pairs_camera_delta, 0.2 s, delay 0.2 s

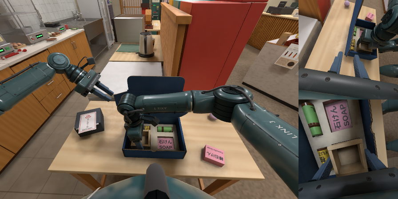R -34 175 524, 18 75 64, -4 65 -76, 82. L -176 -16 510, 72 54 44, -4 66 -75, 30. Base. Camera 535, 0 -75 -66

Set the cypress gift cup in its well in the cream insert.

R: position x=+0 y=-2 z=+2 grip=-3
